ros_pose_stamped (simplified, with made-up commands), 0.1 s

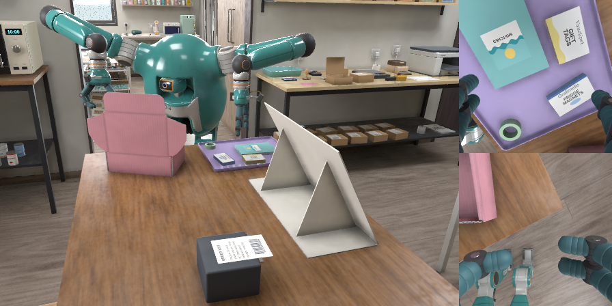R 450 -206 174, 14 0 -99, -1 -100 0, 42, tips 0 -30 129, 12 29 131, -12 29 130. L 386 318 112, 9 3 -100, 100 -5 9, 119, tips 0 69 147, 12 -67 148, -12 -68 148. Base. Camera 1697 445 545, -92 -12 -38, -13 99 2
right_pose: {position: {x: 0.4498, y: -0.2060, z: 0.1737}, orientation: {x: -0.997, y: 0.007, z: -0.071, w: 0.002}}
right_gripper: {position: 0.0419}
right_thumb: {thumb_x: 0.0000, thumb_y: -0.0303, thumb_z: 0.1295}
right_index: {index_x: 0.0115, index_y: 0.0286, index_z: 0.1308}
right_middle: {middle_x: -0.0115, middle_y: 0.0287, middle_z: 0.1304}
left_pose: {position: {x: 0.3857, y: 0.3184, z: 0.1116}, orientation: {x: 0.723, y: 0.690, z: 0.041, w: 0.020}}
left_gripper: {position: 0.1191}
left_thumb: {thumb_x: 0.0000, thumb_y: 0.0689, thumb_z: 0.1471}
left_index: {index_x: 0.0115, index_y: -0.0666, index_z: 0.1476}
left_middle: {middle_x: -0.0115, middle_y: -0.0679, middle_z: 0.1479}
base: {forward: 0.0000, left: 0.0000, turn_left: 0.000}

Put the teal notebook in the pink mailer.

right_gripper: {position: 0.0420}
right_thumb: {thumb_x: 0.0000, thumb_y: -0.0309, thumb_z: 0.1295}
right_index: {index_x: 0.0115, index_y: 0.0289, index_z: 0.1303}
right_middle: {middle_x: -0.0115, middle_y: 0.0288, middle_z: 0.1303}
left_pose: {position: {x: 0.3668, y: 0.3460, z: 0.1115}, orientation: {x: 0.647, y: 0.762, z: 0.022, w: 0.011}}
left_gripper: {position: 0.1236}
left_thumb: {thumb_x: 0.0000, thumb_y: 0.0710, thumb_z: 0.1455}
left_index: {index_x: 0.0115, index_y: -0.0700, index_z: 0.1468}
left_middle: {middle_x: -0.0115, middle_y: -0.0703, middle_z: 0.1472}
base: {forward: 0.0002, left: 0.0001, turn_left: 0.000}
